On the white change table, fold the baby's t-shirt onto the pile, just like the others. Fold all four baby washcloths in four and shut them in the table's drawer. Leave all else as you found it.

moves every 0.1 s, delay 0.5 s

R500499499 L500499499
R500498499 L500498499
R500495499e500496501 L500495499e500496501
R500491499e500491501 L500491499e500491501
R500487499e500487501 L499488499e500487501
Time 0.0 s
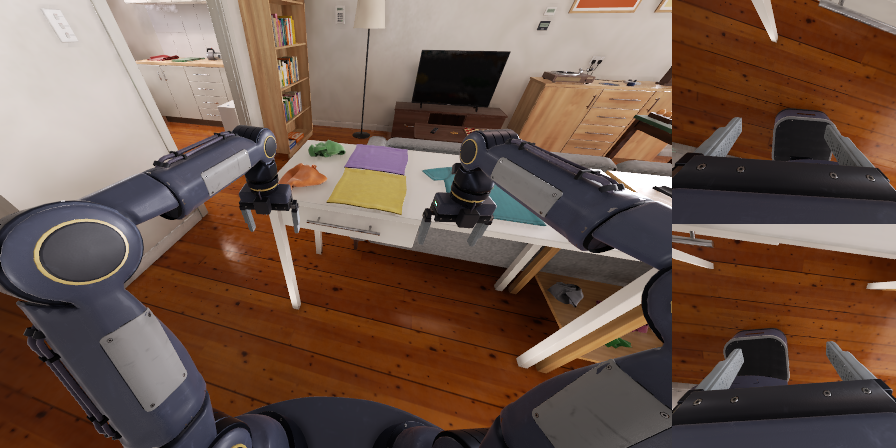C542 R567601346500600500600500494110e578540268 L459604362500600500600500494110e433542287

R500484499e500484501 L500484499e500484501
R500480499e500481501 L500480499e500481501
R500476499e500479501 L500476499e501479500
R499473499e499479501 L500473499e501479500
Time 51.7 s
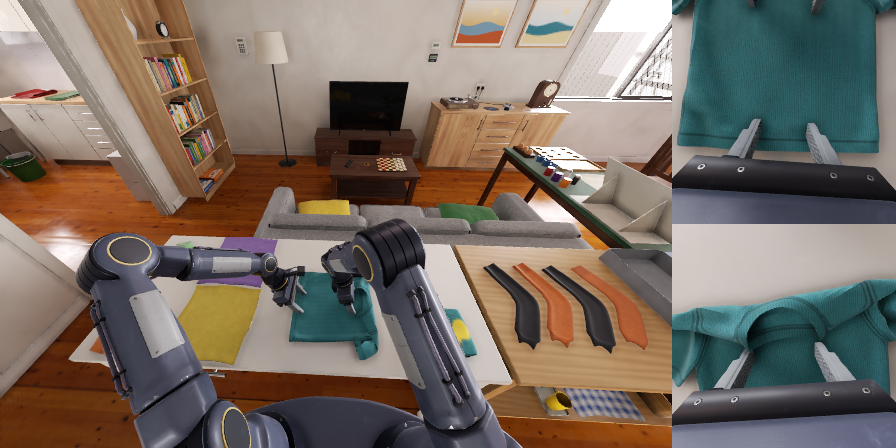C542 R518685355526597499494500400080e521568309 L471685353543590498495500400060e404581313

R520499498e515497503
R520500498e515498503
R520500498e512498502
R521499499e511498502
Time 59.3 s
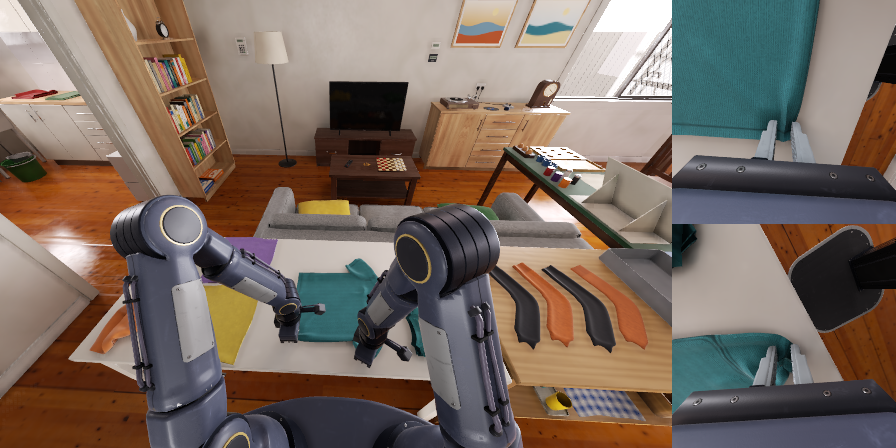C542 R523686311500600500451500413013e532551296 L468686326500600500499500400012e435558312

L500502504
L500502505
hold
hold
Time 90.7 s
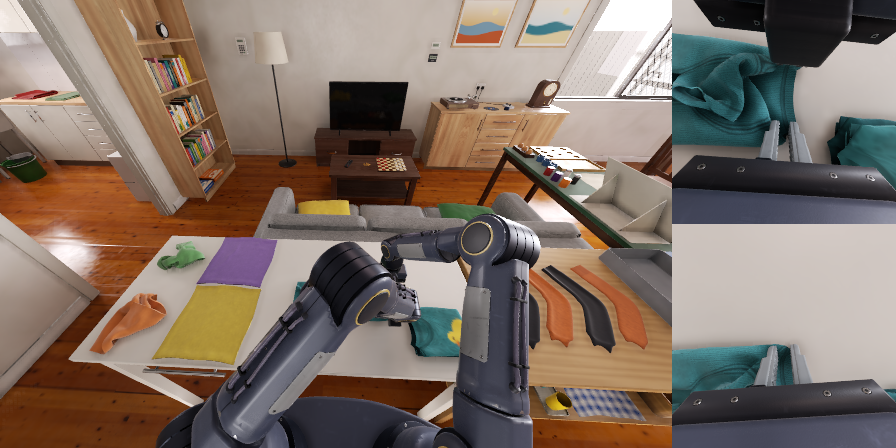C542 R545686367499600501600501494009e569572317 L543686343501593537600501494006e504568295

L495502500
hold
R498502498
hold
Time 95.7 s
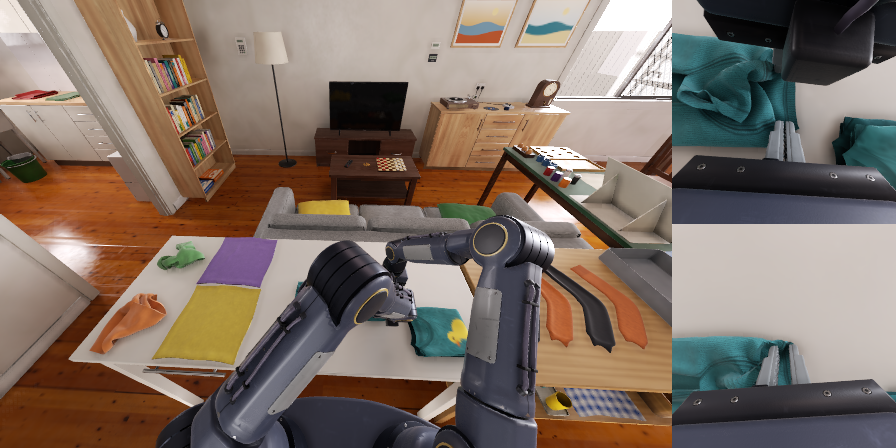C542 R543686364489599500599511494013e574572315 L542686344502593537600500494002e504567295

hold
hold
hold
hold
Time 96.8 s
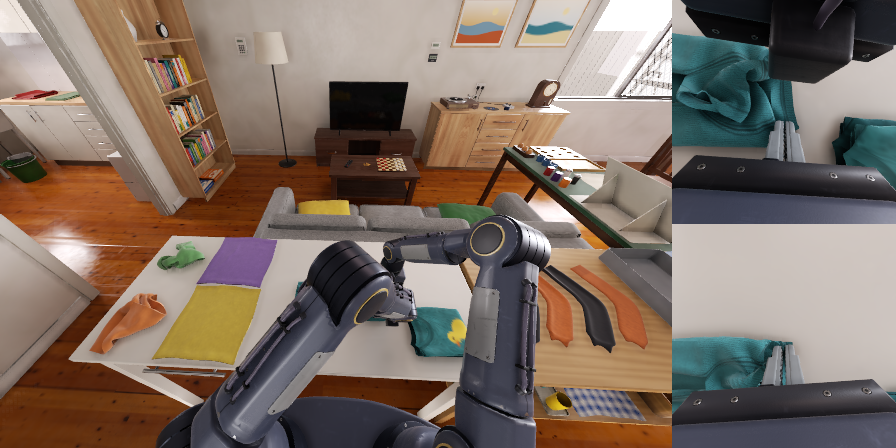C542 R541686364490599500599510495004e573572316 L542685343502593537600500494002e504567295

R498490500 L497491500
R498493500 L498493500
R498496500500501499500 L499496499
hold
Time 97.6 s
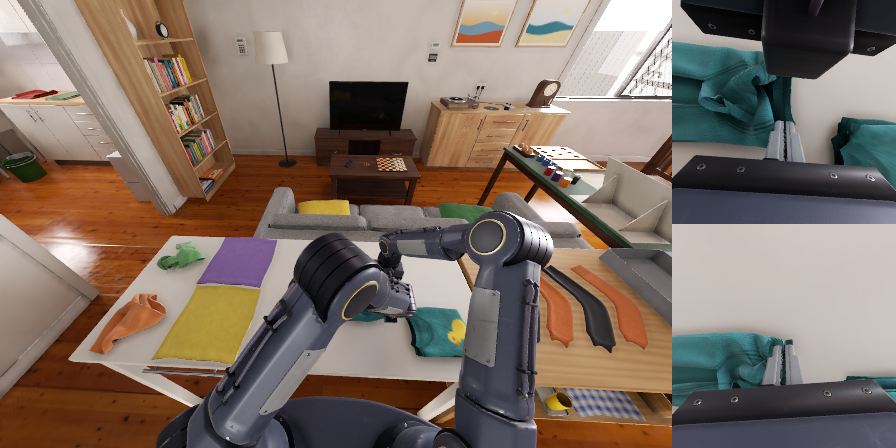C542 R539679365495600500600505494003e569568313 L540679343502593537600500494002e499562294

R500500498
hold
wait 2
R497493500500499499500 L496493499
R494487501500499498500 L493487499
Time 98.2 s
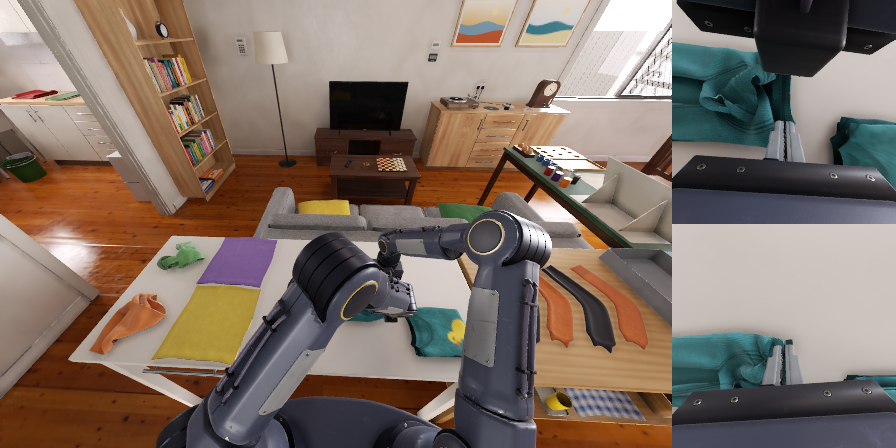C542 R539679365495600500600505494003e569568313 L540679343502593537600500494002e500562294

R490481502500500496500 L489482499500500499500
R487478502500500495500 L487479499500501498500
R485479502500500496500 L485480499500501498500
R484481502500500496500 L484481499500500498500
R482483501500500496500 L481483500500500498500
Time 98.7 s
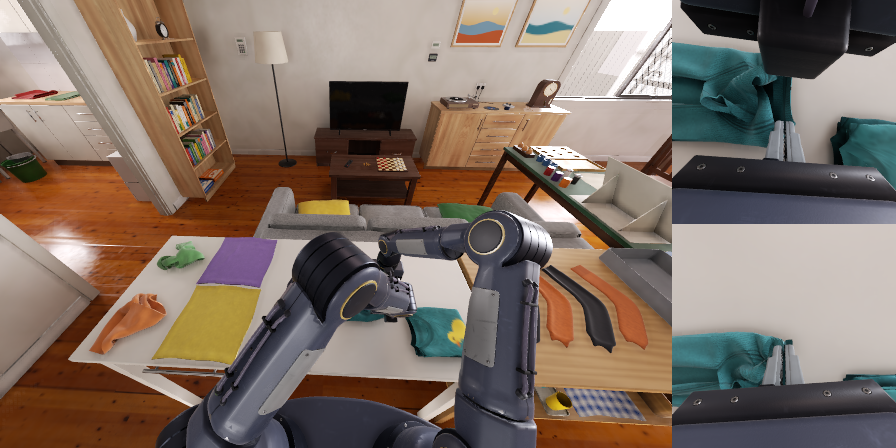C542 R538677365496600500600504495003e568566312 L539677343502593537600500494002e497560293

R480485500500500497500 L479485501500500498500
R478487500500500498500 L477487501500500498500
R477488500500500498500 L475488500500500498500
R477490500500500498500 L474491500500500498500
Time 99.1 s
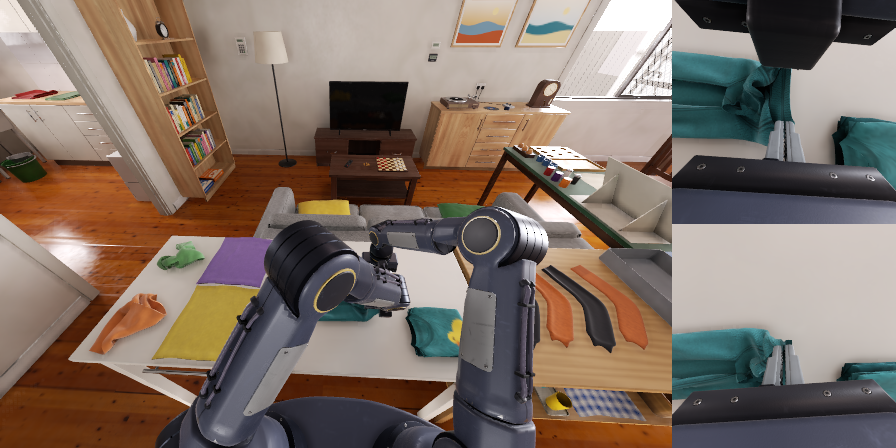C542 R534669366502600500600498494003e562563311 L534669343505593537600497493002e489553292

R476493500500500498500 L475494500500501498500
R476497501500500498500 L475496500500501498500
R477498501500500498500 L474497500500500498500
R477498500500500497500 L474498500500500498500
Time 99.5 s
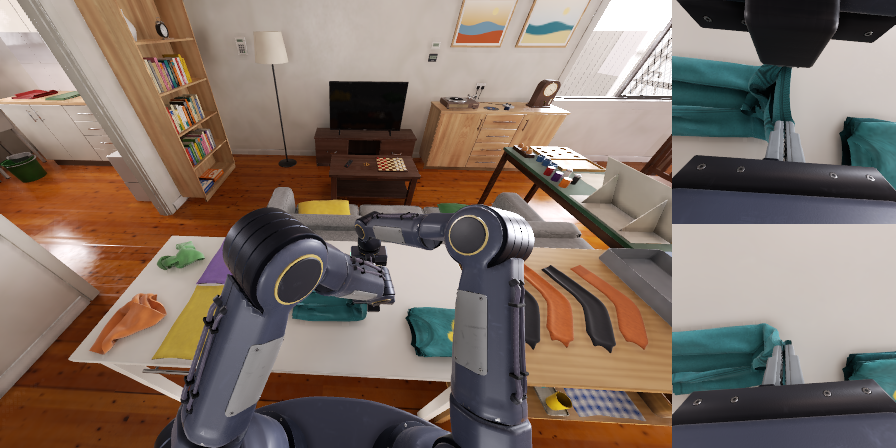C542 R525663367506600500600494494004e555562311 L525663344508593537600494493002e479548291

R476498500 L475499500500500498500
R476499500500500498500 L475499500500500498500
R476500501500500498500 L475499501500501497500
R476501501500500498500 L475501501
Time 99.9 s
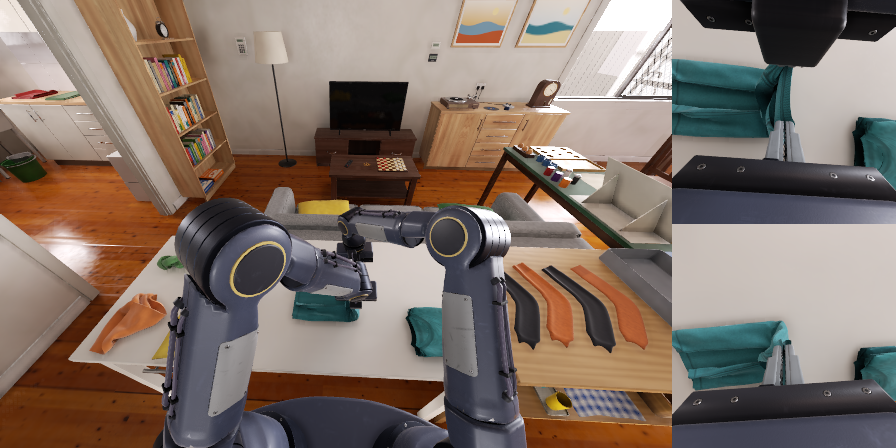C542 R515661367510600499599490494004e547563312 L514660344512592537599491492002e470544290

R476502500500500498500 L474503500500500498500
R477505500500500498500 L475505499500500498500
R477507500500500498500 L476506500500500498500
R477508500500500497500 L476508501500500498500
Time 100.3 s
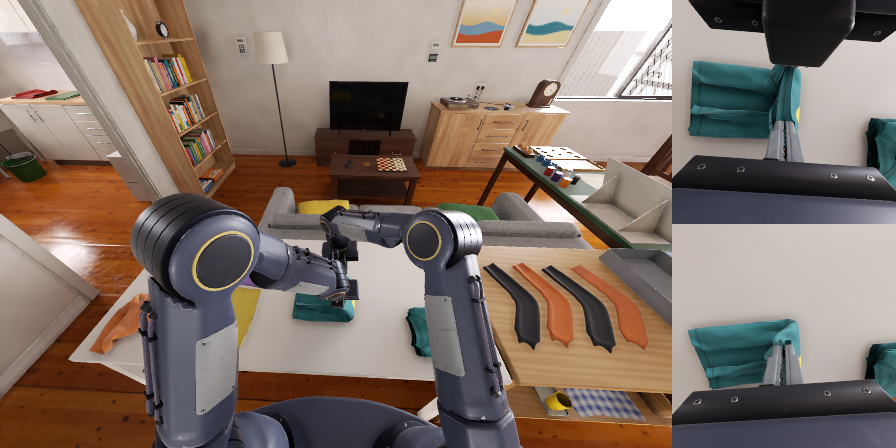C542 R504660368513599499599487494004e538566314 L503660345515592537599487492002e461542290

R477509501 L476509500500501498500
R479510500501499498500 L478510500500501497500
R480511500501500498500 L479511500
R480512500500500497500 L479512499499500498500
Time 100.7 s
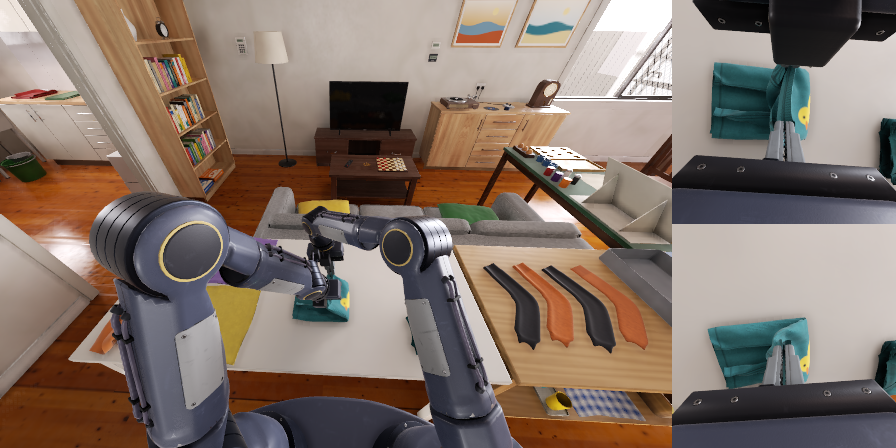C542 R493662369517599498598483494004e529572315 L490662346518591537598484491002e454542291

R480514500 L480514500499500497500
R481515500500500498500 L481515500500501497500
R483516500500500497500 L482517499500501498500
R485518500 L484518500500500498500e498512517
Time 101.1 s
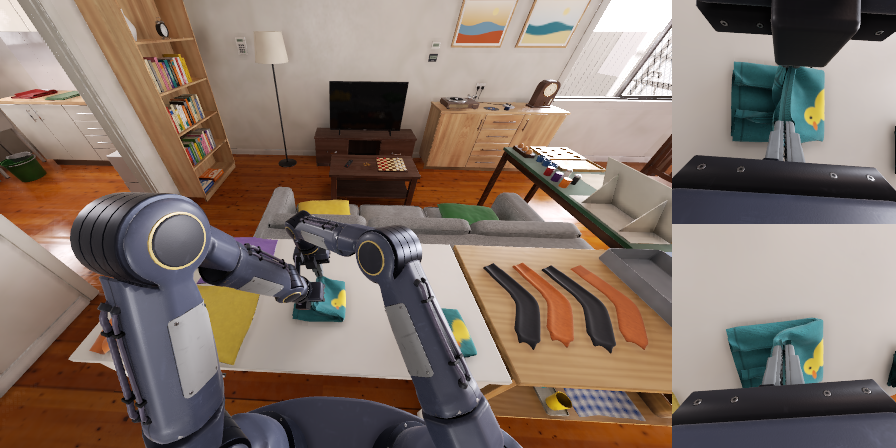C542 R484666369520598499598480495004e520579316 L481666347522590537598480490002e448544295

R486519500500500498500 L485518500500500498500
R490516500 L489516499500500498500
R493512499501500499500 L492512499
R497506499 L496506499
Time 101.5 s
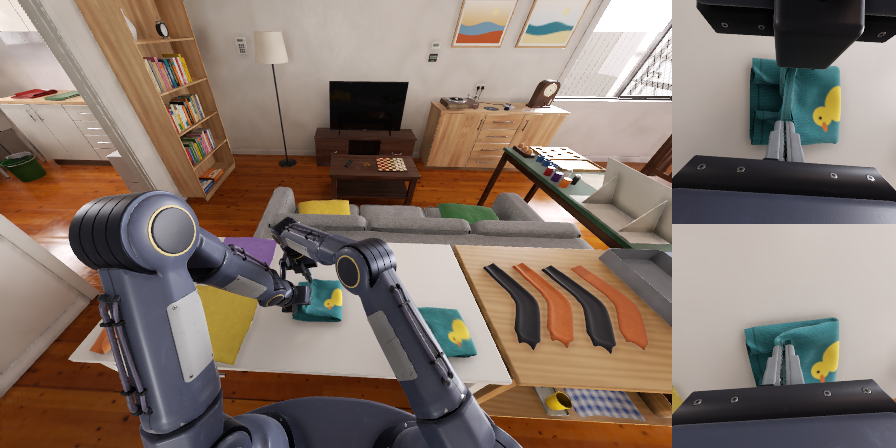C542 R475673370524597498597476494004e511591317 L472673347526590536597476489002e441548301

hold
L501500499
hold
hold
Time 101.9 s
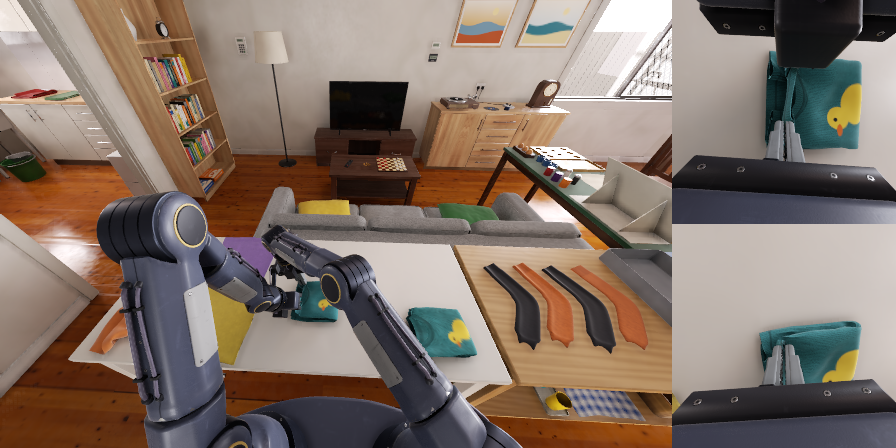C542 R469681370527596498596473494004e505601316 L466681347529589535596473490002e441553307

hold
L502499499
R502499499 L503499498
hold
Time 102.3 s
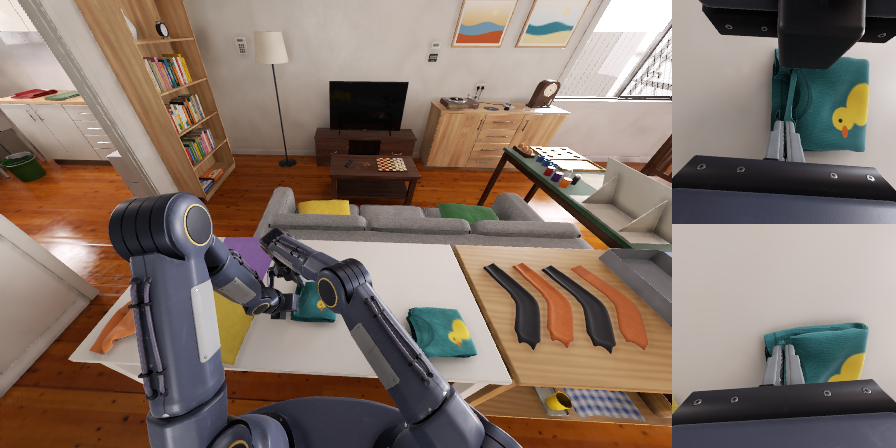C542 R469682370527596499596473494004e504601316 L465682347528589535596474490002e441554308

hold
hold
R498501500500500501500 L498501499500501501500
R494502500500500502500 L494502498499501502500
R492502500500500503500 L493502498499500503500
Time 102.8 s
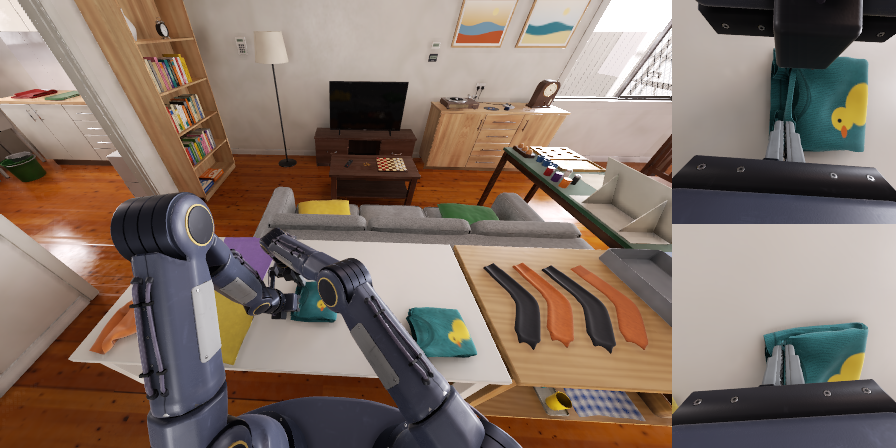C542 R469682370527596499596473494004e505601316 L466682347528589535596474490002e442553308

R493501500500500504500 L493501498499499503500
R497501500 L497501498
L500500499500500501500
hold
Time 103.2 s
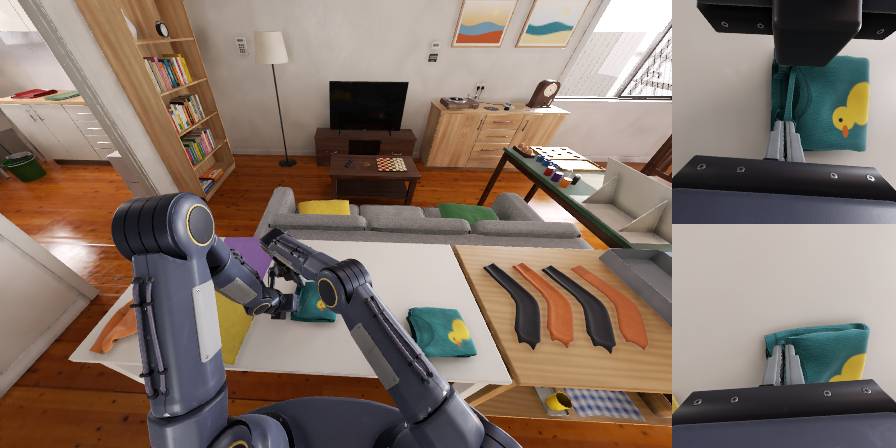C542 R467682370525597498597474494004e504603316 L464682347527590535596475489002e441554308

hold
R501499499500500500526 L501500499500500500528
hold
hold
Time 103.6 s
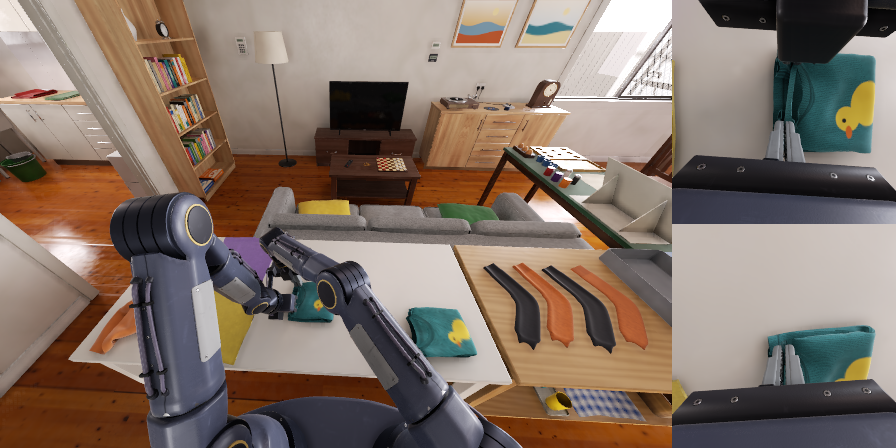C542 R466683371523597498597477494004e504604317 L463683347525591534597477490002e442554308

hold
hold
hold
hold
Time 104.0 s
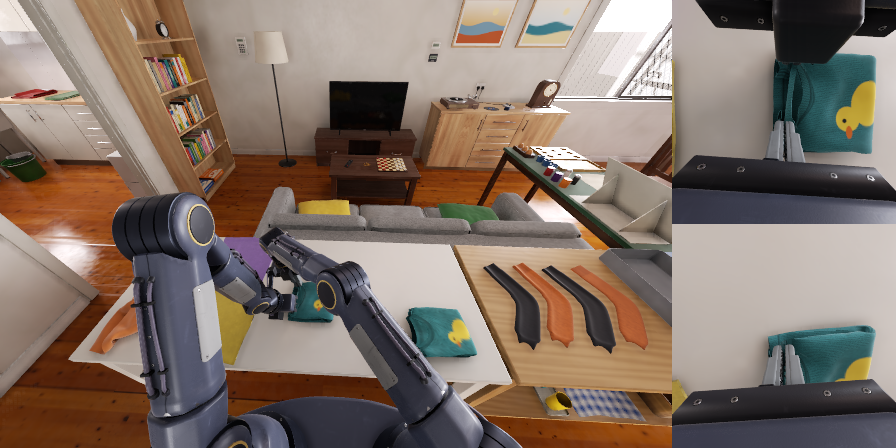C542 R466683371523597498597477494004e504604317 L463683347525591534597478490002e442554308

hold
hold
R500499499 L500499499
R498499499 L498498499
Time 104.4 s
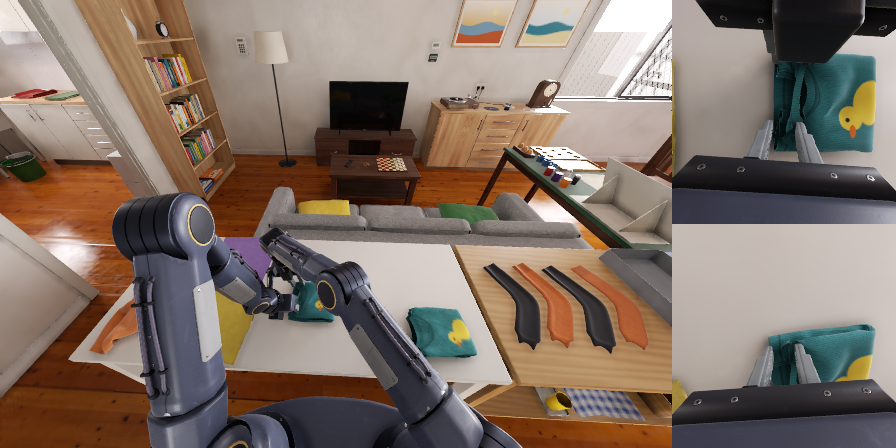C542 R466683371523597498597477494030e504604317 L463683347525591534597478490030e442554308

R495498499 L495498499
R494497499 L493497499
R496498499
hold
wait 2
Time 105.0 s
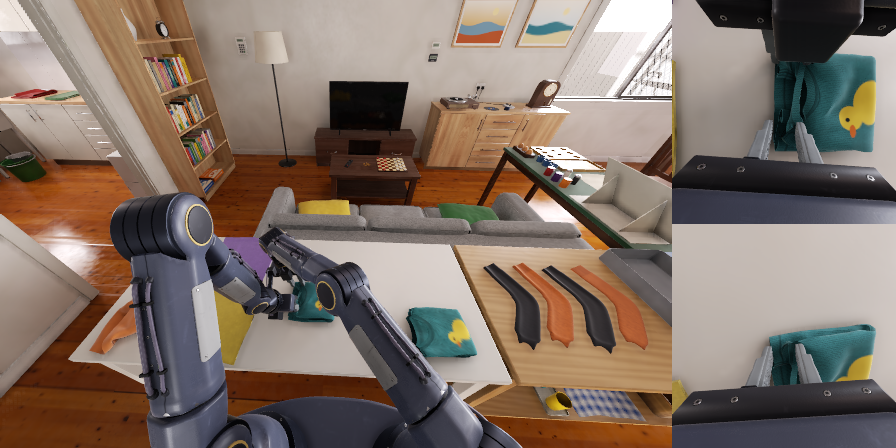C542 R465683371523597498597477494030e503606316 L462682347525591534597477490030e440553307

hold
hold
R501494498 L501495499
R501490498500499500504 L501491499500500500504
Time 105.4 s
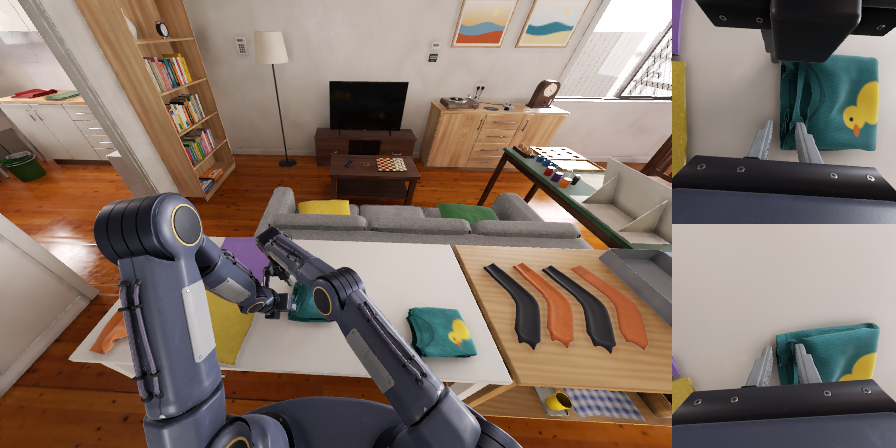C542 R463682371523597498597477494030e502608316 L460682347525591534597478490030e438553307

R501488499 L500490498
R502489499500500500512 L501491498500500500512
R503493500501500502500 L504494498498500502500
R505498500501500504505 L507498497497500504504
R506500500501500504500 L509500497497500504500
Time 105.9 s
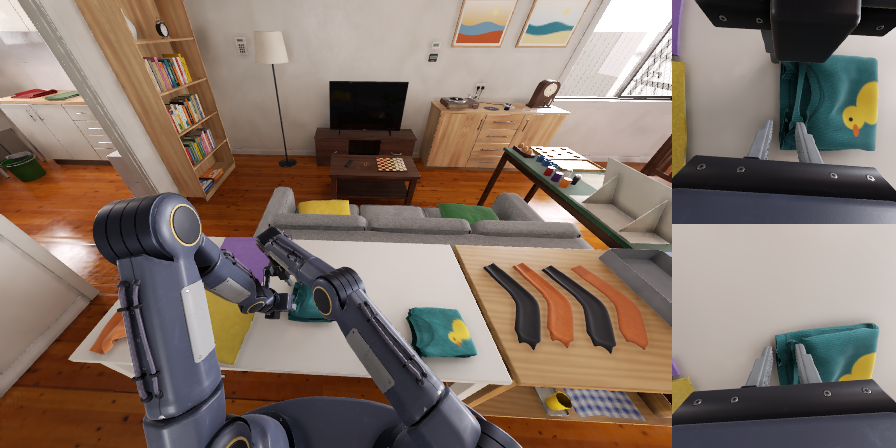C542 R463681371523597498597477494030e502606315 L460681347525591534597478490030e435552305

R506500500500500503500 L510501497497500504500
R503499500500500502500
L502500498
R501500498
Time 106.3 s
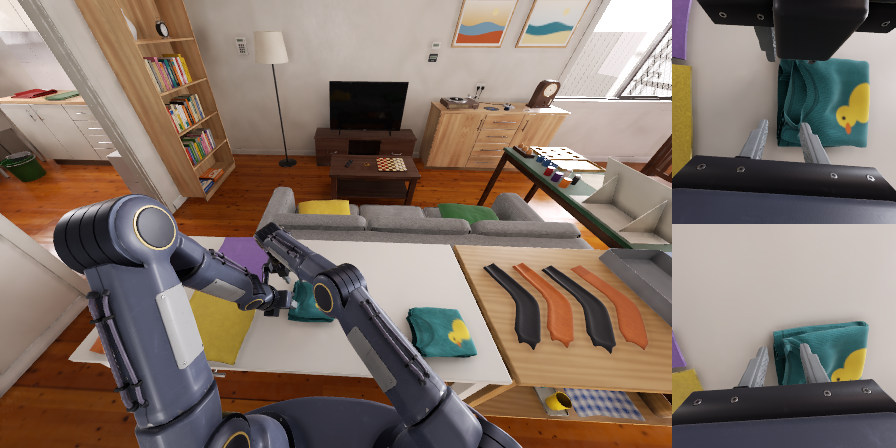C542 R464678371521598499598479495046e505601316 L461678347523592532597479490046e432551302

hold
hold
R501501499 L501501499
R501504498 L501504499
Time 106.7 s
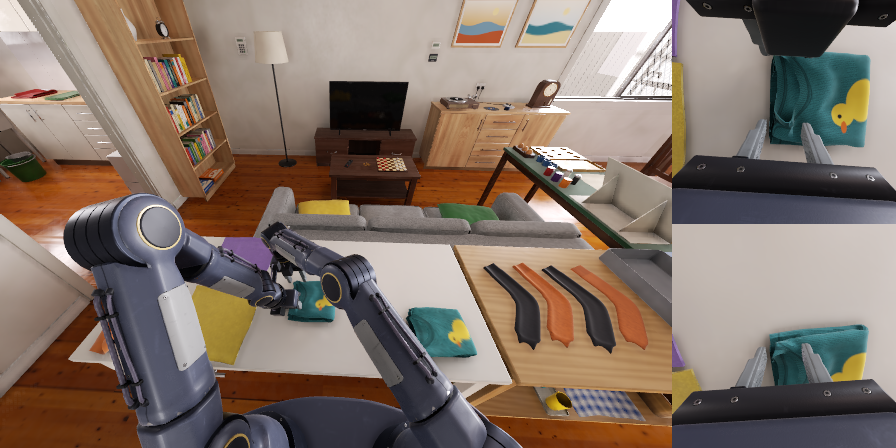C542 R465678372517598499598483495046e507598317 L463678346519594529598483491046e434551303

R501507498 L501506499
R501508498 L501508499
R501509497 L501508499
R501509497 L501507499
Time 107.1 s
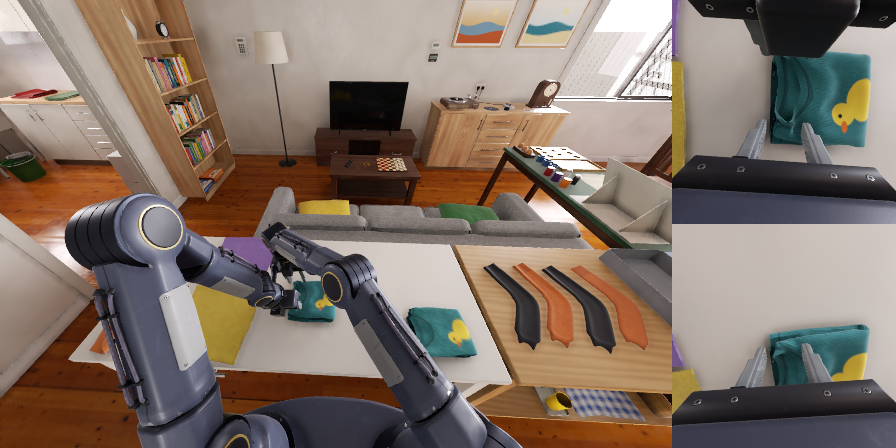C542 R465678371517598499598483495046e507598317 L463678346519594529598483491046e434551303

R500507498 L500506499
R500505498 L500505499
hold
hold
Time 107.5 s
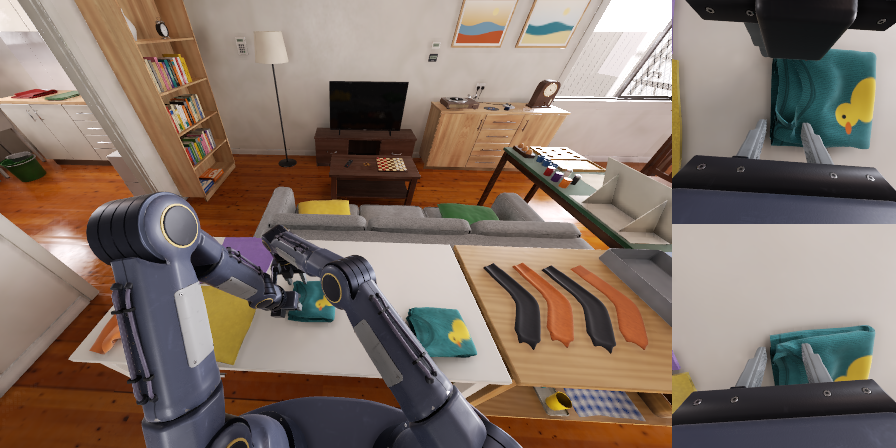C542 R465682371517598499598483495046e506600317 L464682346519594529598483491046e441553306

hold
R501500499 L501500499
R502502499 L502501499
R502503499 L502502500
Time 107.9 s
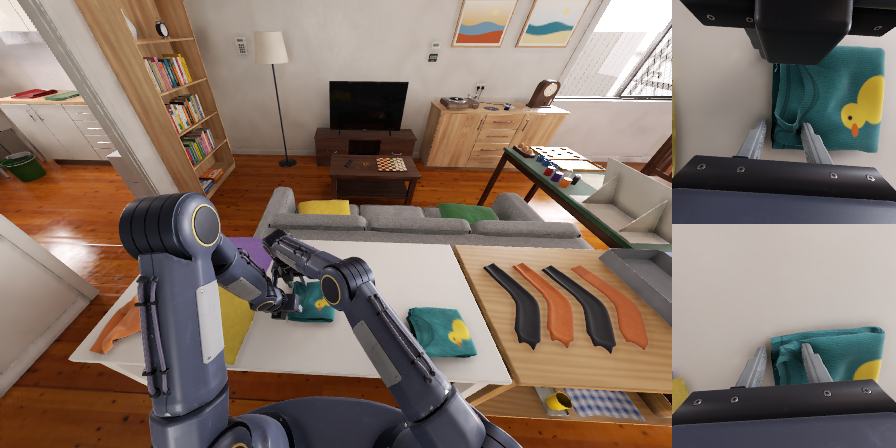C542 R465685370517598499598483495046e506601317 L463684346519594529598483491046e445554308

R501503499 L502502500
R501503499 L501502500
hold
L501502500
hold
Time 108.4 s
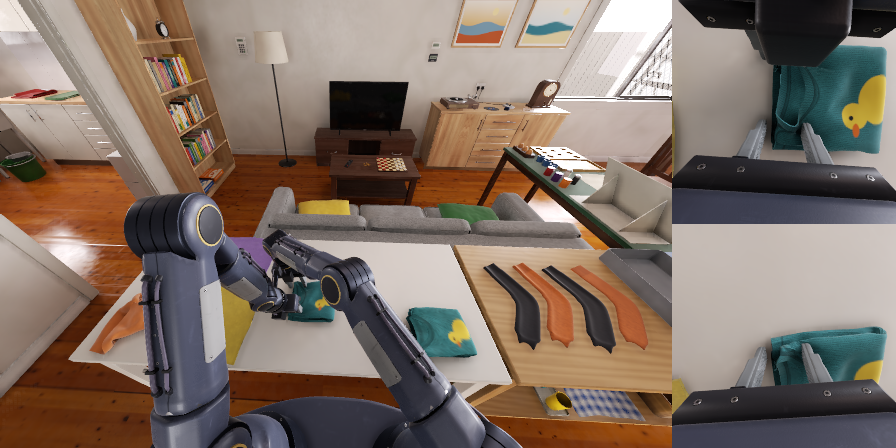C542 R465686371517598499598483495046e506601317 L464685346519594529598483491046e446554309

R501504499500500500495 L501502500500500500496
hold
hold
R501503498
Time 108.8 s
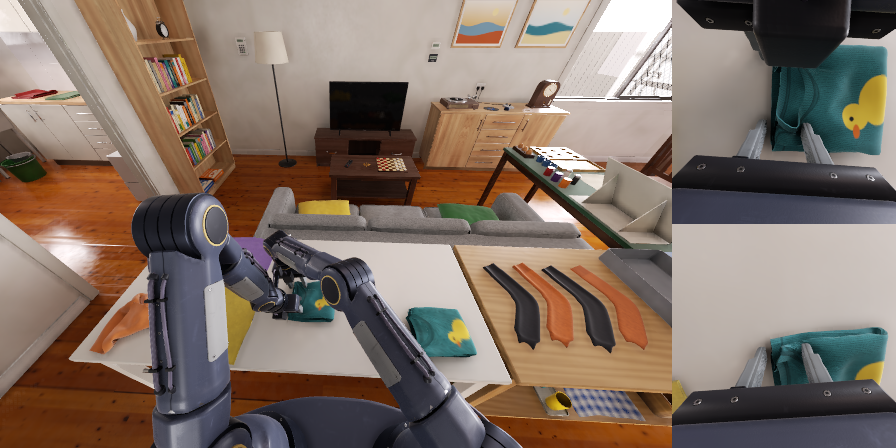C542 R465686371517598499598483495046e506602318 L464685347519594530598483491046e446555310

hold
hold
hold
R502503499
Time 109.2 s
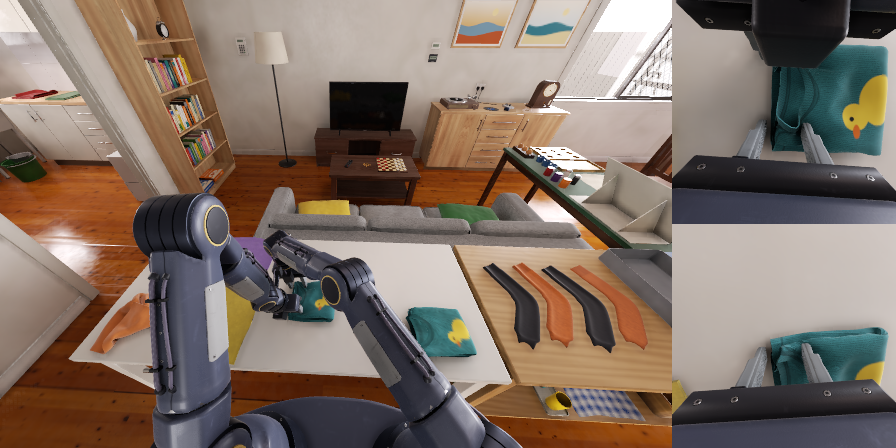C542 R465686371517599499598483495046e506602318 L464685347519594530598483491042e446555310

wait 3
R502504499 L501503500
hold
L501502499
hold
R502503498
hold
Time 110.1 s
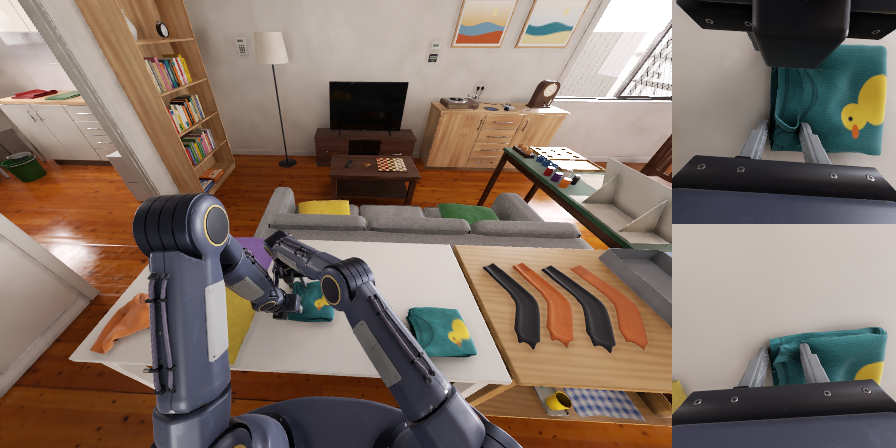C542 R465686371517599499598483495041e506602318 L464685347518594530598483491042e447555310

hold
hold
hold
R502504499
hold
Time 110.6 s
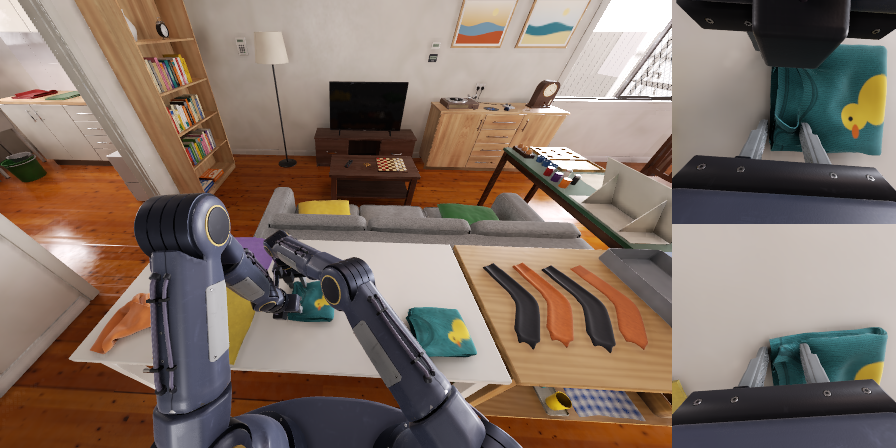C542 R465686371517599499598483495041e506602318 L464685347518594530598483491042e447555310

hold
hold
R502503499 L501503500
hold
L501502499
R502504499
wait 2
R502503499
hold
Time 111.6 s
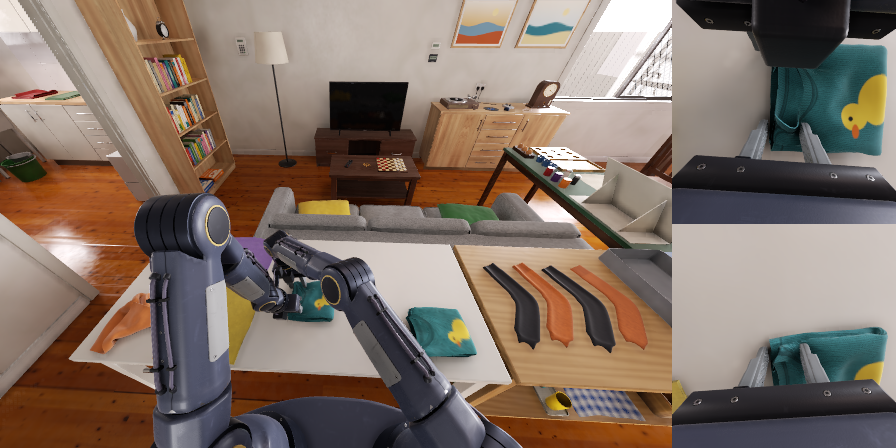C542 R465686371517599499598483495041e506602318 L464685347518594530598484491042e447555310

hold
hold
hold
L501503500
R502504499
L501502499
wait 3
R502503499
L501503500
hold
L501502499
hold
R502504498
hold
hold
R502503499
R502503499500500500495 L501503500500500499494
R503504498 L502502500
R504504498500500499490 L503502499500500500490
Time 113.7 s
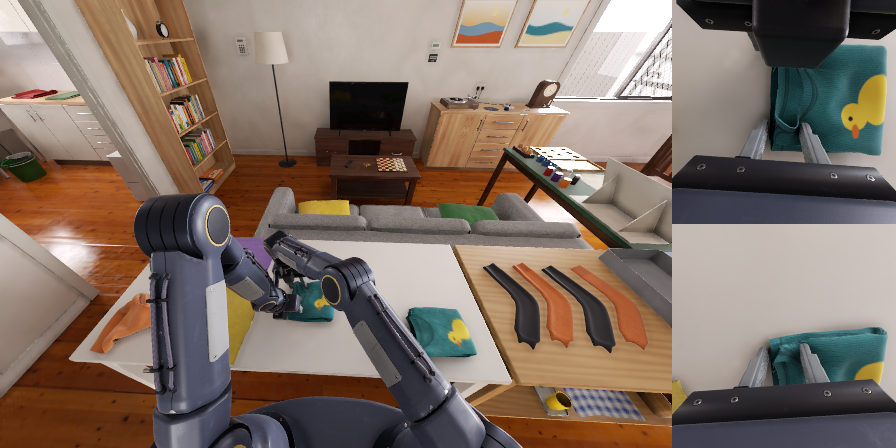C542 R465686371517599499598483495041e506602318 L464685347518594530598483491042e447555310

R505503498 L505502499
R506503498500500499490 L504502499500500500495
R504503499500500500495 L504502499
R504503499500500500490 L502501499500499500495
R504503498 L503502499
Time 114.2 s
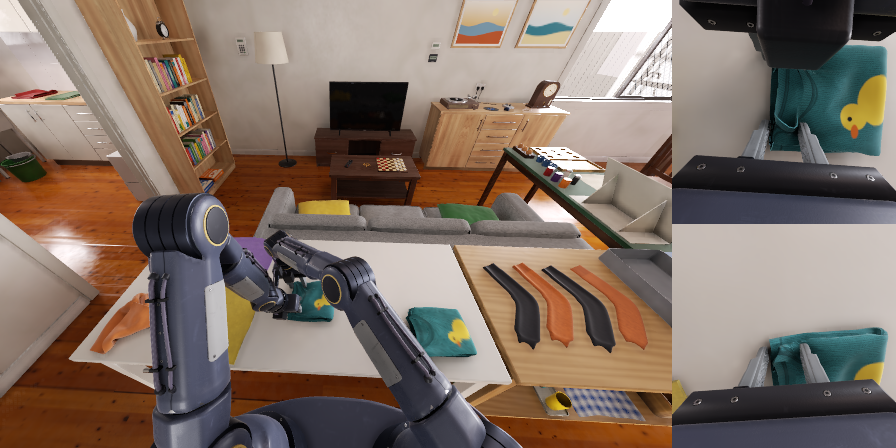C542 R465686371517599500598483495041e507601318 L464685347519594530598483491032e447555310

R505503498500500500490 L503502499500500500494
R505503499 L503502499
R502504499500500501490 L502502499499500501495
R503503499 L503502498
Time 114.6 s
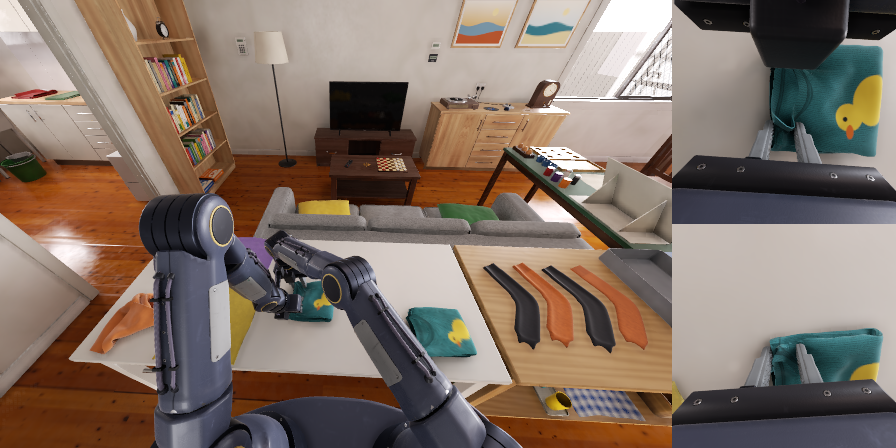C542 R466686371518598499598482495031e507600318 L465685347519593530598483491023e449555310

R504503498500500501490 L502503498500500501493
R504504498 L503502498500500501493
R505503499 L503503498
R505503499500500500493 L504503498
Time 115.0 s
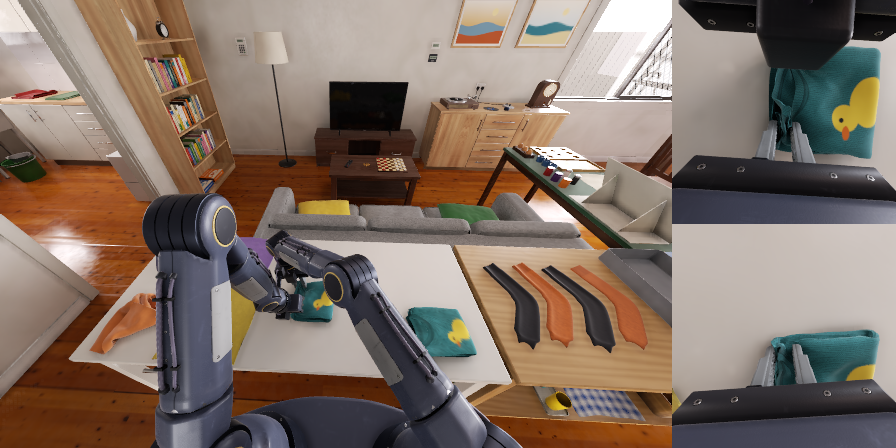C542 R468686371518598500598482495022e508599318 L467685347519594530598483491013e449555310

R505504499500500500493 L504502498
R503504499
R503503499
hold
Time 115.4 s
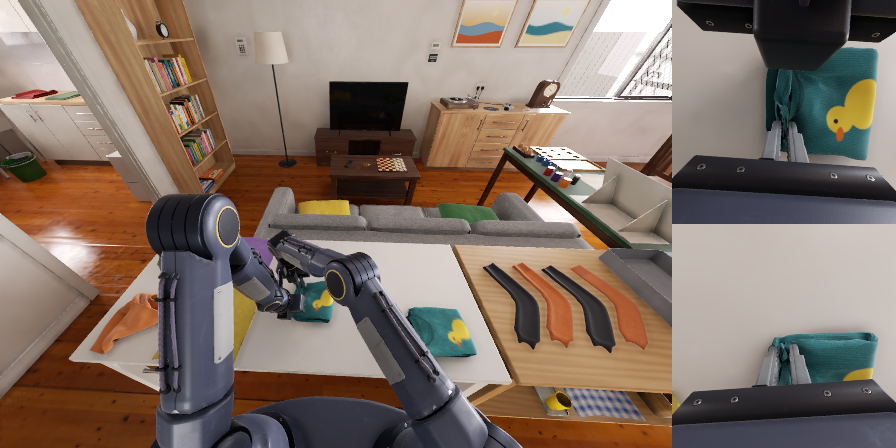C542 R468685371517599500598483495013e509598319 L467685347519593530598483491007e451555310

hold
hold
R502500499 L502500498
R503497499500500501500 L502496498
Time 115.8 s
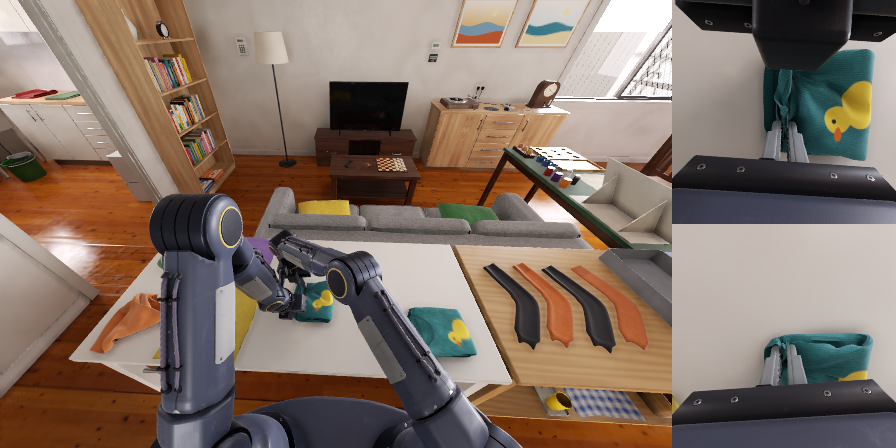C542 R469685371517599499598483495008e509597319 L468685347519594530598483491007e452554310

R504493499 L502492498500500502500
R504489499500501502500 L503488498500500503500
R503487499500501503500 L503487497
R502486499 L502487498500499502500
R502486499501500502500 L502487499500499502500
